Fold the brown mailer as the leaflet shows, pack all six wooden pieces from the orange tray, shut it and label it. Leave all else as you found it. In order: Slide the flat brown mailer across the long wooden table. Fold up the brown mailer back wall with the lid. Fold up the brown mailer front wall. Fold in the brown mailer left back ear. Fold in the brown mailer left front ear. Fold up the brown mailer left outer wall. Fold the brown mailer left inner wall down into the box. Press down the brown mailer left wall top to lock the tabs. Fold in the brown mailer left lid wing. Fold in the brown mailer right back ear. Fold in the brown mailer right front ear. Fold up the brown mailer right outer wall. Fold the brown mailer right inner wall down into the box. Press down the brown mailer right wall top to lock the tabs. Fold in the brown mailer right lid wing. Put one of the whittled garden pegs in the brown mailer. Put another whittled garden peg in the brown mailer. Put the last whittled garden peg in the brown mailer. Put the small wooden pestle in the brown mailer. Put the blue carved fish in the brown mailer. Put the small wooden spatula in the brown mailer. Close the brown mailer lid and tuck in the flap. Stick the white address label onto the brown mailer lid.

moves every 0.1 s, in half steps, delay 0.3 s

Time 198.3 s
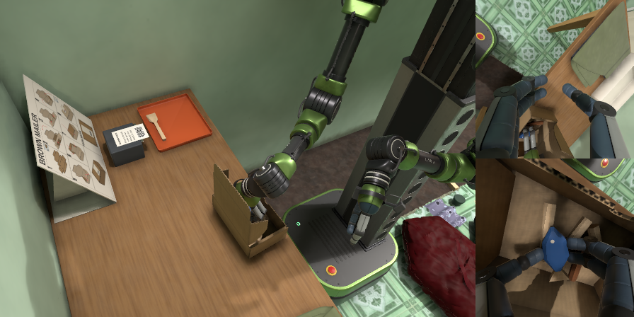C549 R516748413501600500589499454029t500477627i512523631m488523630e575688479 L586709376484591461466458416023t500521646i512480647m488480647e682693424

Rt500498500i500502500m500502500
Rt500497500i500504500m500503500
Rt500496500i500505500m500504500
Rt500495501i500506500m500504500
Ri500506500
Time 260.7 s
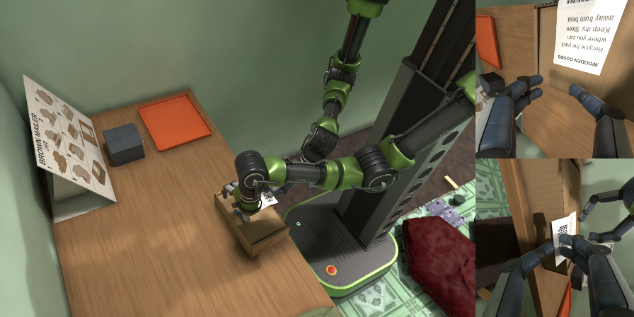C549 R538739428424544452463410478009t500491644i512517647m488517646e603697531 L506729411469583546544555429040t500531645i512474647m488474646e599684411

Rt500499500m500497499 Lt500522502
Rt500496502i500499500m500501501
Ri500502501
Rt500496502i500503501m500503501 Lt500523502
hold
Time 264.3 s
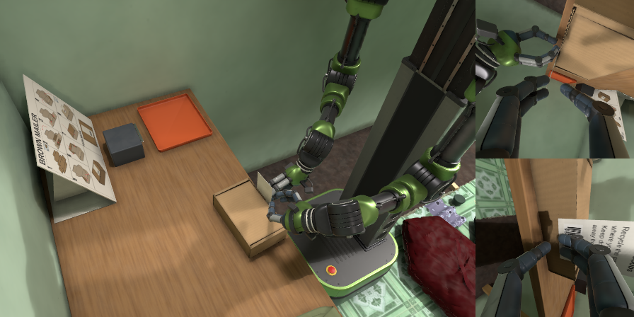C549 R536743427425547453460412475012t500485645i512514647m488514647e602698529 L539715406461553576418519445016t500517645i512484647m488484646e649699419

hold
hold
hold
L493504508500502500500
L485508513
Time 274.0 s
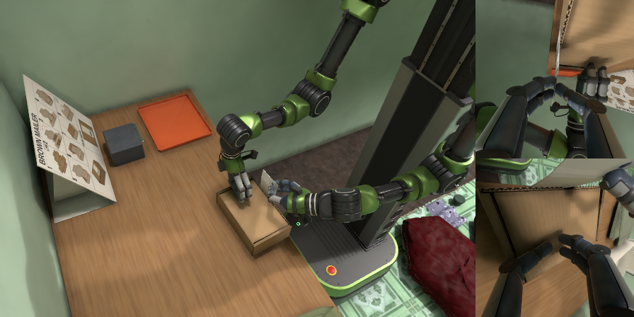C549 R513732420528583452542444429008t500489644i512514647m488514647e568690491 L537720420453550573415499447000t500508645i512495646m488494646e657698423

Rt500489504
Rt500488504
Rt500487504
Rt500486505
Rt500485505 L501502502t500492496i500507497m500507497
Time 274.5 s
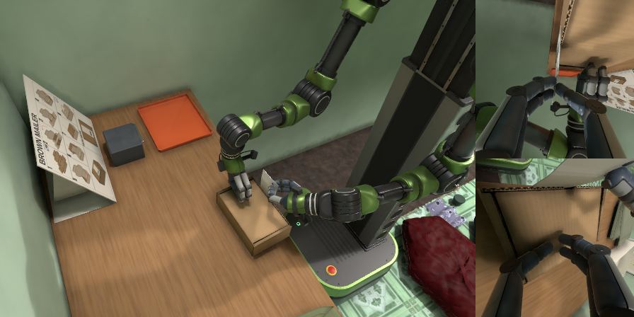C549 R513732420528583452543444429007t500490644i512514647m488514647e568690491 L537720420453550573415499447000t500508645i512495646m488494646e657698423

R503512498 L506502505t500488494i500510495m500510495
Rt500484505 L513504508t500487493i500511495m500511495
Rt500483505 L518506511
L519508513
Rt500482505 L520510510t500488494
R503514498t500481505 L518512511i500512495
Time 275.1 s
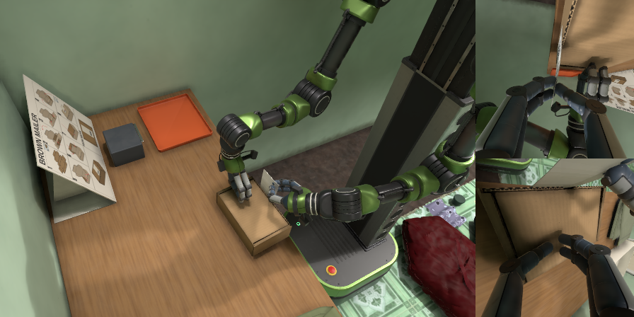C549 R513732420528583452543444429008t500489644i512514647m488514647e568690491 L538721421453550573415499447000t500507644i512495646m488494646e659698423

L517514510
Rt500480505 L513514508
Rt500479505 L512514506
L508512504
R502514499t500479505
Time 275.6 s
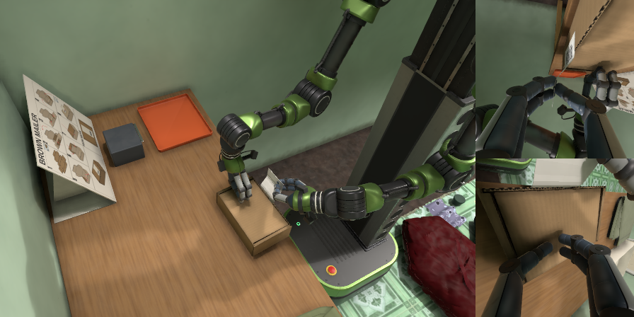C549 R513732420528583451543444429009t500488644i512514647m488514647e568690491 L542723423454550573415499447000t500507644i512495646m488494646e663698425

Rt500478505
R503514500 L500502500
Rt500478506
R503514500t500477506
hold
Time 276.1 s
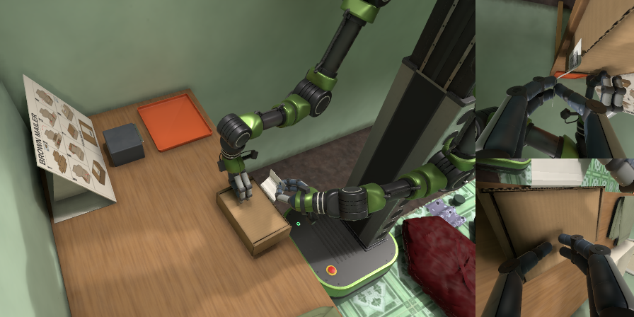C549 R513732420528583451543444429010t500487645i512514647m488514647e568690490 L544724424454550573415499447000t500507644i512495646m488494646e664697425

Rt500477505
R503514500 L501500502
Rt500477505 L503498500
L504498502
Rt500477505
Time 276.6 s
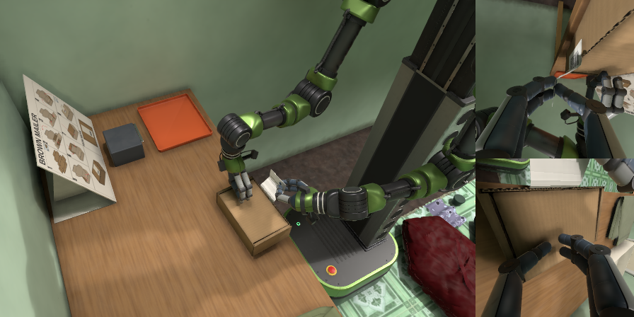C549 R513731420528583451543444429011t500486645i512514647m488514647e568690490 L544725424454550573415499447000t500507644i512495646m488494646e664697425

R501514502 L504498502
Rt500476505
hold
R501514502 L500500500
R501514502
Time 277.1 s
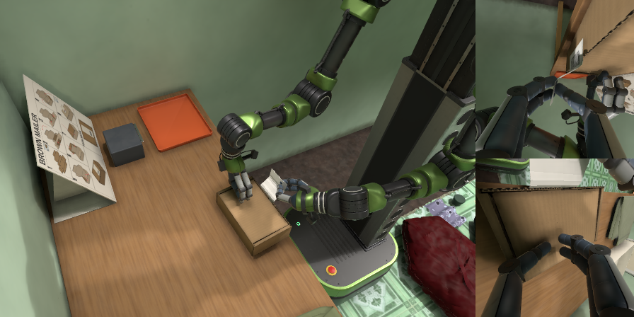C549 R513731419528583451543444429011t500486646i512514647m488514647e568690490 L545724424453550573415499447000t500507644i512495646m488494646e665697426

hold
Rt500477504
L498500501
R501514502 L496502501
Rt500477504
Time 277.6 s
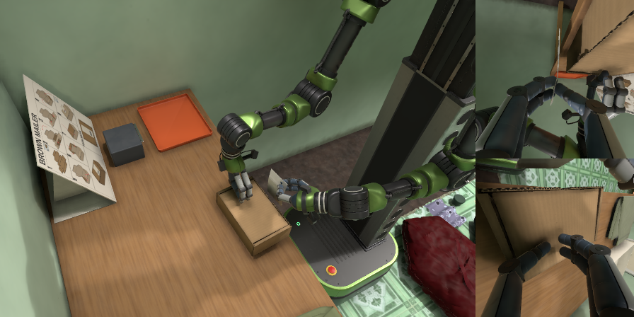C549 R513731419528583451543444429012t500485646i512514647m488514647e568690490 L545724424453550573415499447000t500507644i512495646m488494646e665697426

hold
hold
hold
L502498503
R500514503t500478504 L505496504
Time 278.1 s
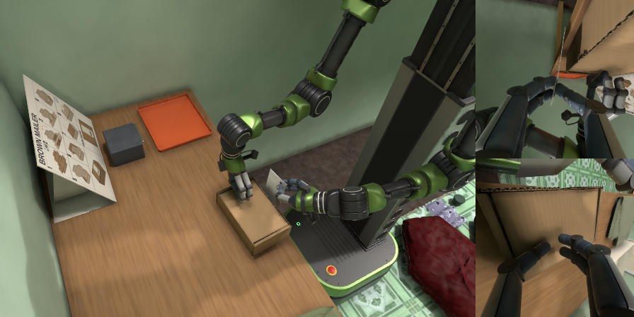C549 R513731419528583451543444429012t500485646i512514647m488514647e568690490 L544725424453550573415499447000t500507644i512495646m488494646e665697426

L506494505
L506496505
hold
hold
Rt500479504
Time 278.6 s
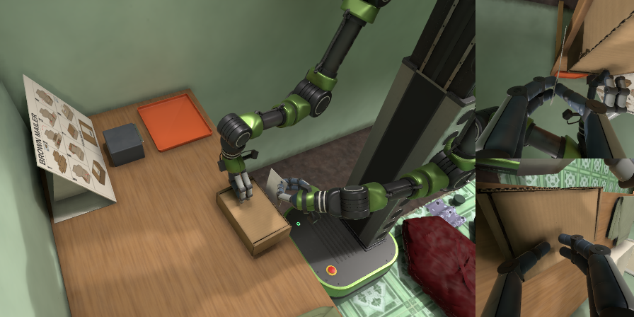C549 R513731419528583451543444429012t500485646i512514647m488514647e568690490 L545724425453550573415499447000t500507644i512495646m488494646e666697426

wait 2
R500500503 Lt500491496i500510495m500510496
R500488503 L498496501t500492497i500509496m500509497
R501474504 L498474501t500493497i500508496m500508497
R501468512500500497500t500483503 L498448501500500497500t500493497m500507497
R508468544494500495500t500490502 L492430496506500491500i500507497
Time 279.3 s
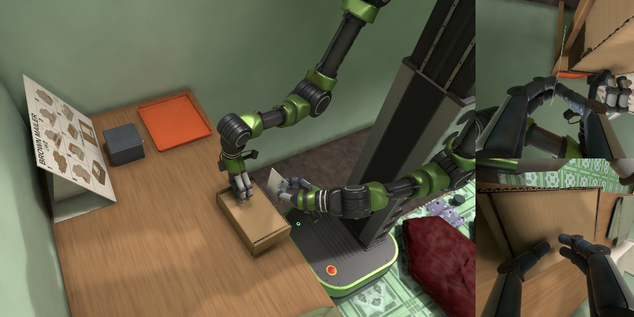C549 R513730419528583451543444429016t500481647i512514647m488514647e568690490 L545724425453550573415499447000t500507644i512495646m488494646e666697426

R513472582488500491500t500498500 L484430489512500479500t500494498m500506497
R518478616482498489500t500514497 L473444480519500469500
R520482625480498487500t500518496 L465460473525502459500i500506497
R516490593t500515497 L457474469527502455500
R511494552t500508498 L456484468529502451500
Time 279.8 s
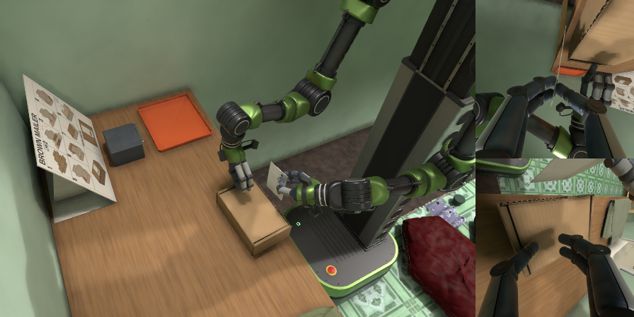C549 R514725429531579448540439432027t500470649i512514647m488514647e571692496 L543713423458550576416510447000t500508645i512495646m488494646e660698424

L455490466529500451500
L454496464528500450500t500494498
L453502463526498451500
L451506464526496451500
L451514467523494451500
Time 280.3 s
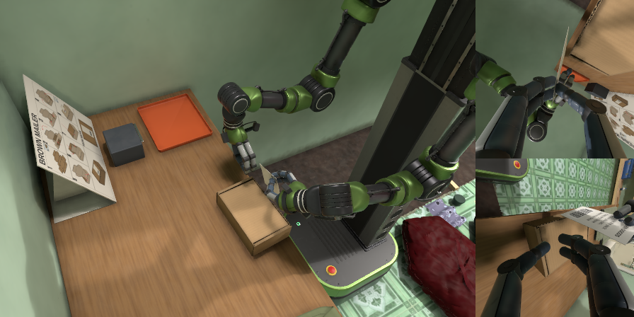C549 R517723441535575443538433436012t500485646i512514647m488514647e575695503 L534709417474545586425546453000t500508645i512495646m488494646e638698414

R501500502 L449520468523494451500
L449528468522494449500
L453530470519494451500
L467522479514496465500
L483512490
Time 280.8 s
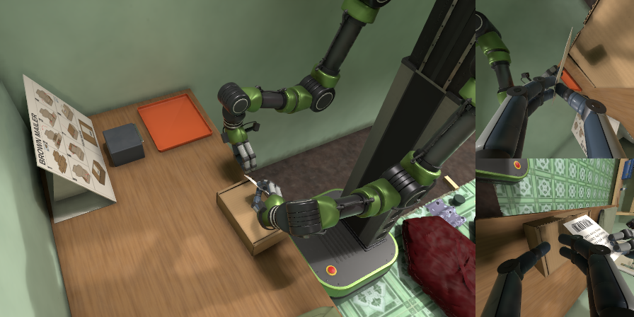C549 R517723441535575443538433436012t500485646i512514647m488514647e575695503 L524712411486536592448576462000t500508645i512495646m488494646e618692404

L496504498
hold
hold
hold
hold
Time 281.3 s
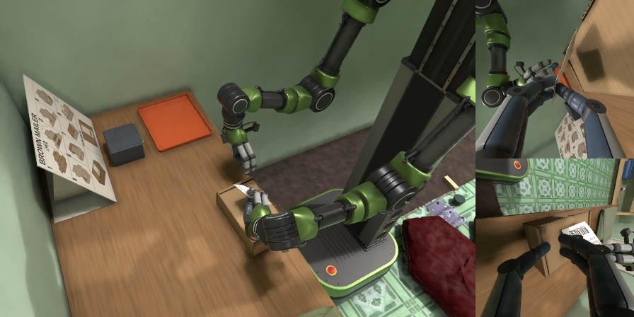C549 R517723441535575443538433436012t500485646i512514647m488514647e575695503 L520715408490532594461586466000t500508645i512495646m488494646e610688400

hold
L503498500
hold
hold
R501498502498500501500 L506500501508502504500
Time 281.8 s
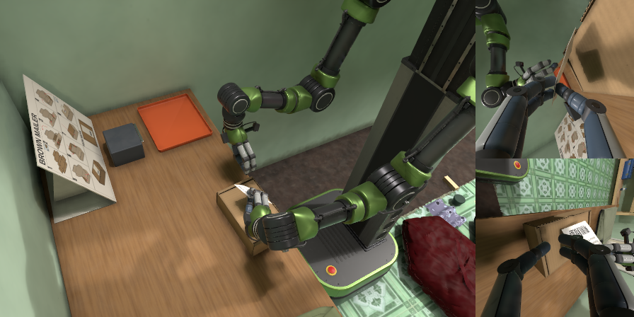C549 R516723441535575443538433436012t500485646i512514647m488514647e575695503 L520715408489533594461586466000t500508645i512495646m488494646e610688400

R501498502497500502500 L508504504519504509500
L511506504527506513500
L511506504528506514500
L510510503522506513500
R504500499 L507514502514504509500
R513498488498500501500 L504518502508502507500
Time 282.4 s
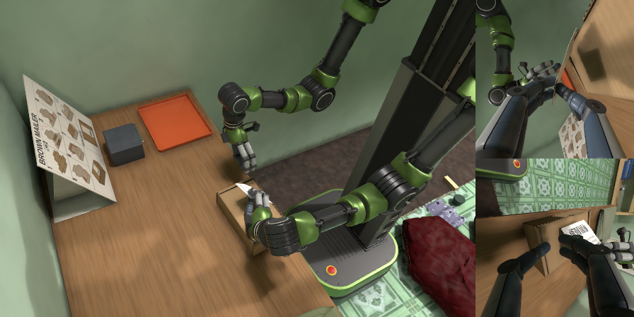C549 R516723441534574442539433437012t500485646i512514647m488514647e576695504 L521716408491523597457587475000t500508645i512495646m488494646e611688399

R527494475 L500520500
R535492467497500502500 L496518498
R539492462 L492516496
R537492463 L491514494
R535494464 L491514494
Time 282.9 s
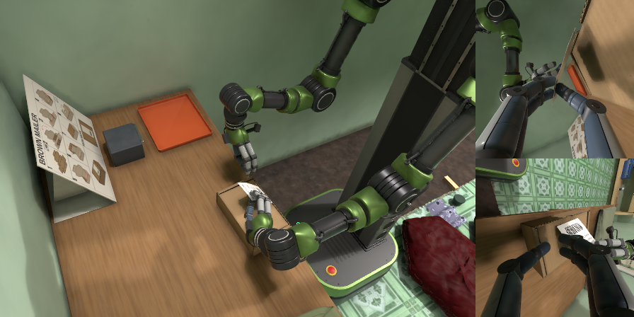C549 R519723438534574442539433437012t500485646i512514647m488514647e577695504 L521719409492514599451586484000t500508645i512495646m488494646e610687398

R532498469 L491514494
R527502473500498500500 L491514494
R525502474502498499500
R523502478502498496500 L499506498
R518502484502500496500
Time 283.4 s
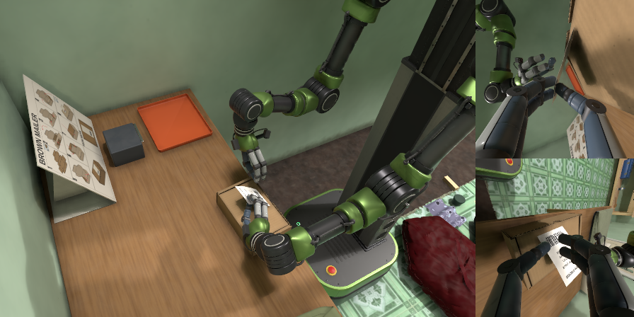C549 R525722431533574441540433438012t500485646i512514647m488514647e579696502 L519722407492513599451586484000t500508645i512495646m488494646e607685396

hold
hold
L501498502
hold
hold
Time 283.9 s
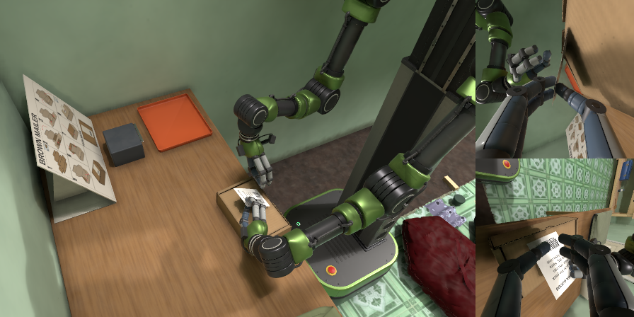C549 R529723427535574442539433437012t500485646i512514647m488514647e579695501 L519723407492514599451586484000t500508645i512495646m488494646e607685396

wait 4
L505496504498502501500
L509496506
hold
hold
L504498502501500502500
Lt500494497i500506497m500505498
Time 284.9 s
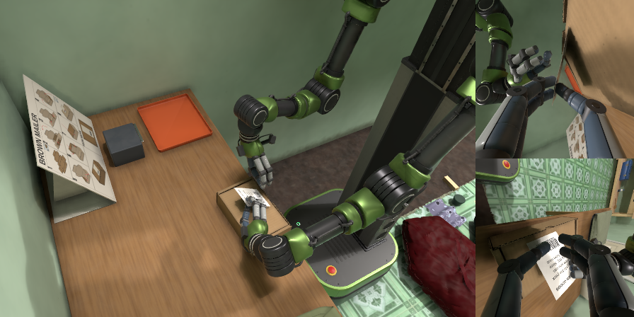C549 R529723427535574442539433437012t500485646i512514647m488514647e579695501 L519723407492514599451586484000t500508645i512495646m488494646e607685396

hold
hold
L500500500t500497499i500503499m500503499
Lt500500501i500500501m500501500
L500500500t500502500i500498500m500499500
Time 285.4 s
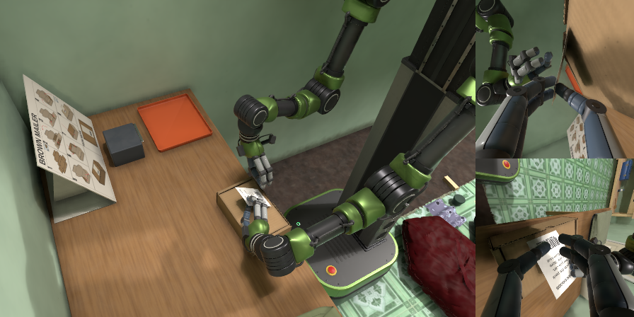C549 R529723427535574442539433437012t500485646i512514647m488514647e579695501 L520723407492514599450585484000t500508645i512495646m488494646e608686396

Lt500503500i500497500m500497500
Lt500504499i500496499m500496499
Lt500506500i500493500m500494500
Lt500506500
Lt500505501m500496501
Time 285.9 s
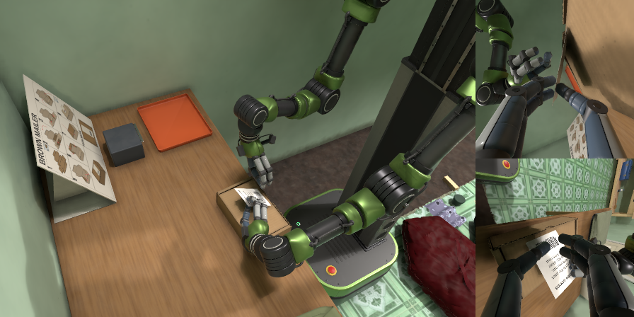C549 R529723427535574442539433437012t500485646i512514647m488514647e579695501 L519723407492514599450585484002t500511645i512492646m488492646e607685396

hold
hold
hold
R504506489
R508514477
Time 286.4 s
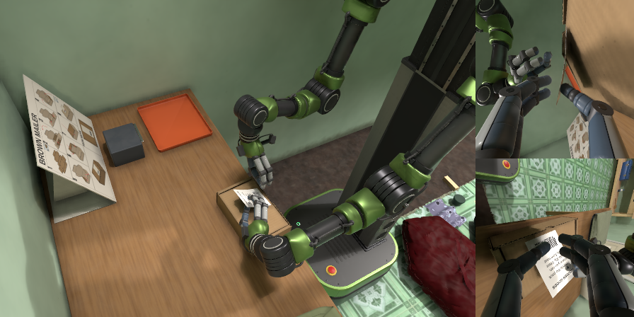C549 R529723427535574442539433437012t500485646i512514647m488514647e579695501 L519723407492514599450585484013t500517646i512487647m488487647e607685396

R509520468503500500500
R509522468
R506520478 Lt500499500
R503520488
R499518496
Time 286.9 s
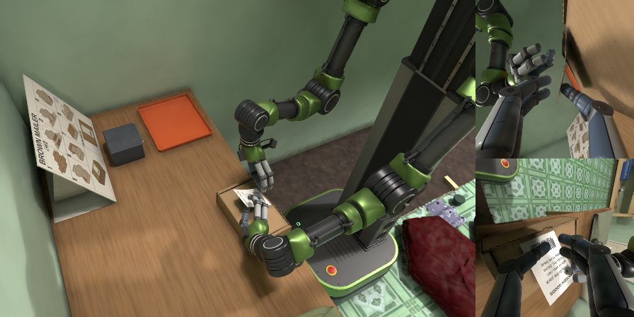C549 R530725423535574443539433436012t500485646i512514647m488514647e579695500 L519723407492514599450585484013t500517646i512487647m488487647e607685396

R499516498 Lt500499500
R497512500
R497510500 Lt500499500
R497510500
R500510500
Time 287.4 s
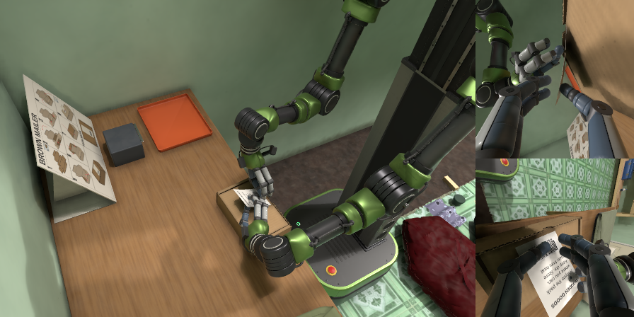C549 R530729421535575443539433436012t500485646i512514647m488514647e579695499 L519723407492514599450585484012t500516646i512487647m488487647e607685396

R500510500
R501510502
hold
hold
hold
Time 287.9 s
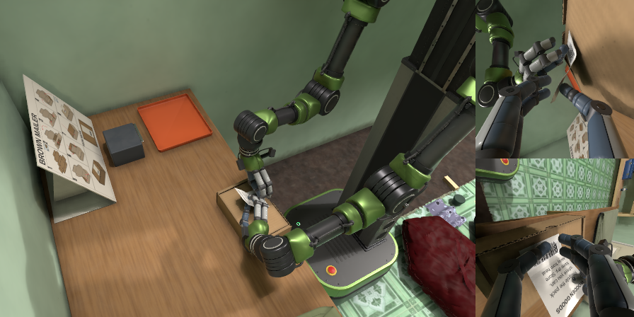C549 R529731421535575443539433436011t500486645i512514647m488514647e579695499 L519723407492514599450585484012t500516646i512487647m488487647e607685396

Rt500497501
Lt500499499
hold
Rt500496502
R504500502t500495502 L505500504
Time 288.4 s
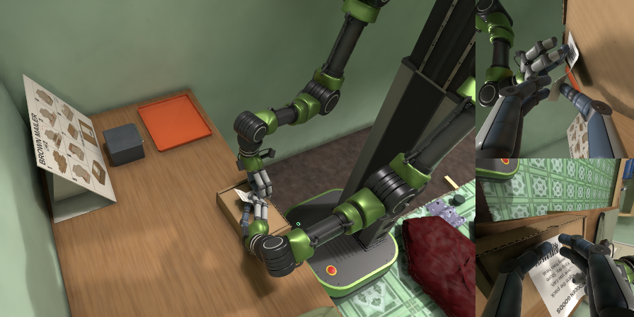C549 R529732421535575443539433436010t500487645i512514647m488514647e579695499 L520723407492514599450585484012t500516646i512487647m488487647e607685396

R507500502 L508502504
R508500504t500495502 L509504506
R509500506t500495502 L508502504
hold
R506502505t500495501
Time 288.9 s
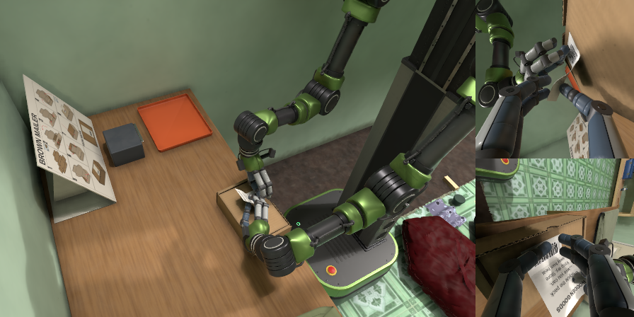C549 R529732421535575443539433436011t500486645i512514647m488514647e579695499 L520724408492514599450585484011t500515645i512487647m488487647e608686397

R505502504
Lt500500501
hold
Lt500501501
hold
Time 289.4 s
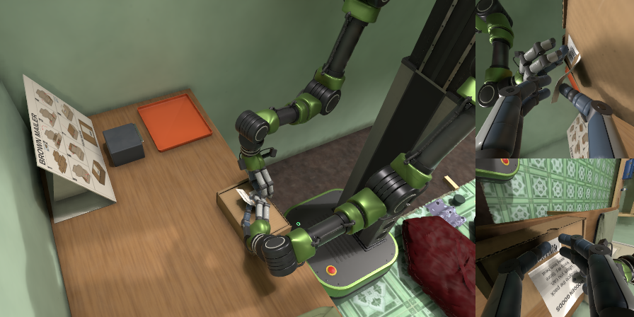C549 R530732421535575443539433436011t500486645i512514647m488514647e580695500 L521724408492514599450585484011t500515645i512487647m488487647e609686397

hold
R501502502 L500498503
R500502500 L497496502
R497500500t500495502 L496494501t500501500
R495500496 L494494499
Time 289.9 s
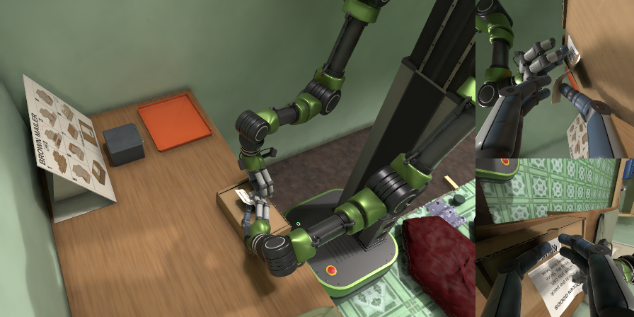C549 R530732421535575443539433436011t500485645i512514647m488514647e580695500 L521724408492514599450585484011t500515646i512487647m488487647e609686397

R492500496 L494496499
R492502496 Lt500501500
L497498500
R499502498 L500498500
hold
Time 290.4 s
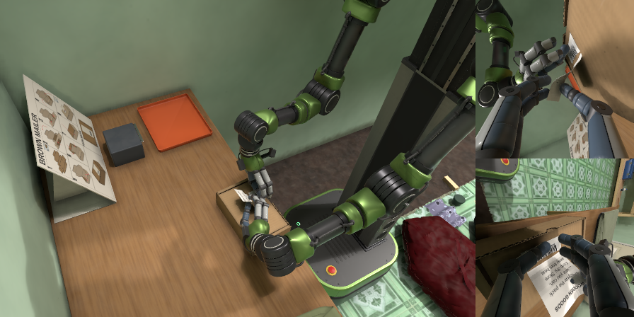C549 R529731421535575443539433436012t500485646i512514647m488514647e579695499 L520723407492514599450585484012t500516646i512486647m488487647e607685396

hold
Lt500499499
R499506498t500495501
R496508498
R495508496 Lt500498500
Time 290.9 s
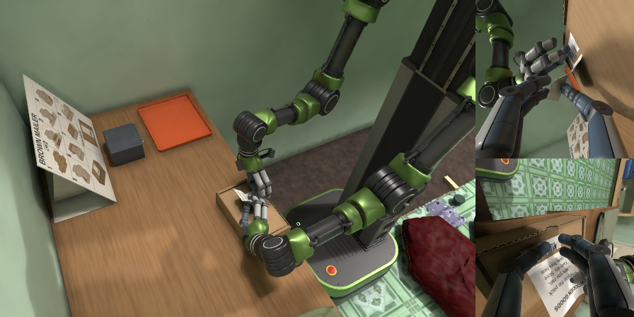C549 R529731420535575443539433436012t500485646i512514647m488514647e578695499 L519723407492514599450585484013t500517646i512486647m488487647e607685396

R494506495
hold
Rt500493503
Rt500492503
R500504500
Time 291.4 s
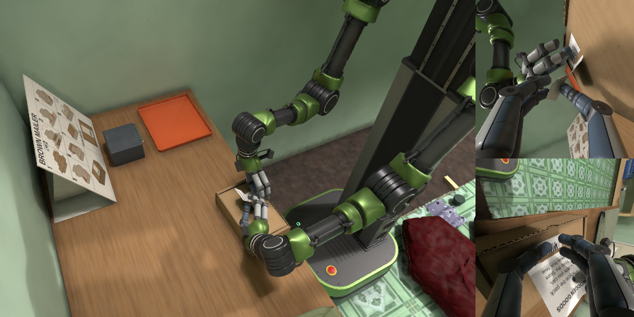C549 R528732420535575443539433436010t500487644i512514647m488514647e577694498 L519723407492514599450585484011t500515645i512486647m488487647e607685396

Rt500491503
hold
R500506500t500490503 L500498500
L497500500
R500508500 L495502496
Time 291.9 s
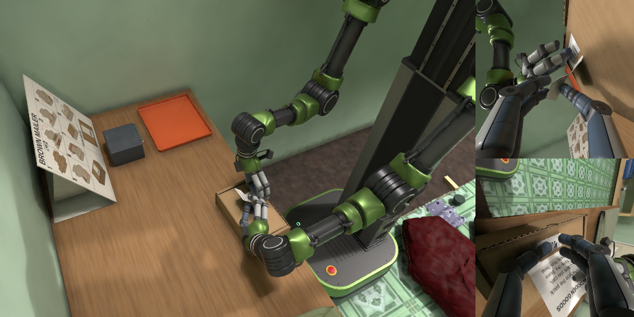C549 R527732420535575443539433436010t500487645i512514647m488514647e577694498 L519723407492514599450585484011t500515645i512486647m488487647e607685396

Rt500489504 L492504496
Rt500488504 L491504494t500500499
L488504494
Rt500487504 L487504492
Rt500486504 L487502490t500499500
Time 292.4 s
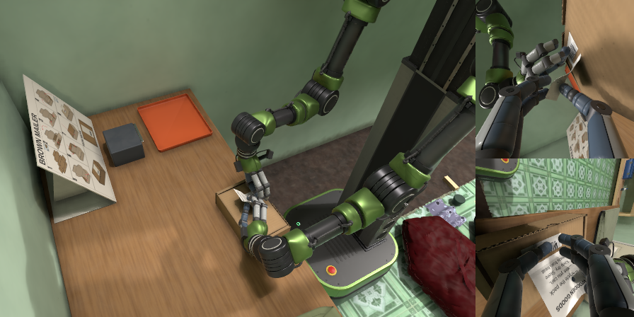C549 R527732420535575443539433436009t500488645i512514647m488514647e577694498 L518724407492514599450585484012t500515645i512486647m488487647e606684395

L485500486
Rt500486504 L485498483
Rt500485504 L485498483500500500500
Lt500496499
hold
